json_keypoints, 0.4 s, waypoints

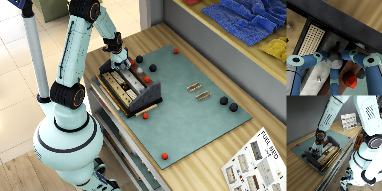R 385 248 98, 23 16 -96, 97 -2 23, 32, tips 0 -23 146, 21 12 146, -21 12 146. Base. Camera -273 -1142 1436, 34 61 -72, 85 -53 -5
{"arm": {"points": [358.4, 229.5, 213.6, 360.3, 248.8, 92.4, 410.6, 247.7, 104.0], "thumb": [0.0, -23.4, 146.3], "index": [20.6, 12.0, 146.3], "middle": [-20.8, 12.2, 146.2]}, "base": [0.0, 0.0, 0.000]}

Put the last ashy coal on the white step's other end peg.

{"arm": {"points": [358.3, 229.5, 205.4, 367.8, 248.8, 85.9, 403.3, 248.0, 94.1], "thumb": [0.0, -17.7, 144.3], "index": [11.7, 6.8, 142.9], "middle": [-13.0, 8.5, 143.5]}, "base": [0.0, 0.0, 0.001]}
